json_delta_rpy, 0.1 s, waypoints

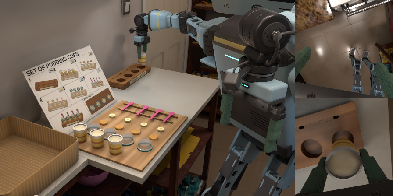R 52 -857 976, -2 0 -100, -86 -51 2, 54. L 507 362 1225, 0 0 -100, 0 -100 0, 110. Base. Camera 970 736 1560, -47 -77 -43, -86 51 2

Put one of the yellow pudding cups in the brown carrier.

{"right": {"position": {"x": 2.4, "y": -3.8, "z": 0.0}, "rotation": {"roll": -0.1, "pitch": 0.1, "yaw": 0.0}, "grip": 0.44}, "left": {"position": {"x": 0.6, "y": -0.8, "z": -0.1}, "rotation": {"roll": -0.2, "pitch": -0.1, "yaw": 0.0}}, "base": {"forward": 0.3, "left": 0.1, "turn_left": 0.0}}
